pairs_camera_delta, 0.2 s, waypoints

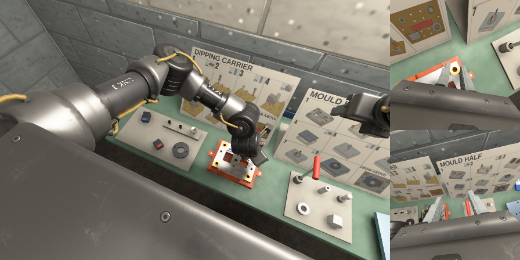R 374 -34 451, 21 -2 98, 93 31 -19, 60. L 236 93 725, 42 27 86, 47 75 -46, 23. Base. Head 25 58. Camera 730, 0 -53 -85

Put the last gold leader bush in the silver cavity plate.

R: position x=+0 y=+0 z=+0 | L: position x=-1 y=+3 z=+5 rotation rx=+0.0 ry=+0.1 rz=-0.1 grip=-12 | base forward=+0 left=+0 turn_left=+0.0 | head pan=-0.1 tilt=+0.0
